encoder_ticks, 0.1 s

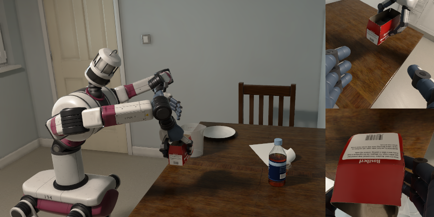R joints 154 43 68 75 -53 -75 -154, 768 -239 916, 12 40 -91, -99 2 -12, 61, tips 0 -42 145, 23 37 146, 0 37 146, -23 36 146. L joints 144 43 94 123 -106 -41 135, 651 -23 1000, 49 -74 -47, -81 -59 8, 86, tips 0 52 145, 23 -51 147, 0 -51 147, -23 -51 147. Torso joints 17. Camera 1182 -1462 1488, -35 89 -29, 94 34 -6
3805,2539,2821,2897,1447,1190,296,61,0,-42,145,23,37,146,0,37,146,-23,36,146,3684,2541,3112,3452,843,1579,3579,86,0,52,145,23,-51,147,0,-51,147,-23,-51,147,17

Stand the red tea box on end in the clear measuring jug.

3800,2541,2890,2926,1446,1129,265,46,0,-29,143,23,29,145,0,28,145,-23,29,145,3629,2567,3113,3451,816,1695,3506,86,0,53,145,23,-52,146,0,-52,146,-23,-52,146,16
